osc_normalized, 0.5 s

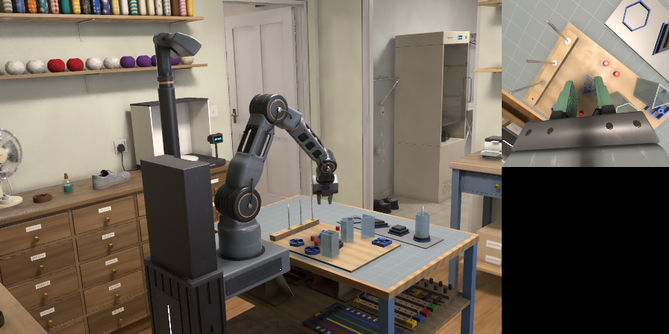R 523 37 153, 32 33 -89, 72 -69 0, 30. Base. Camera -852 -1131 695, 64 74 -22, 75 -66 -6

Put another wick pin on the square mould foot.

[-0.414, 0.409, 0.019, -0.034, 0.001, 0.558, 0.36, 0.000, 0.000, 0.000]
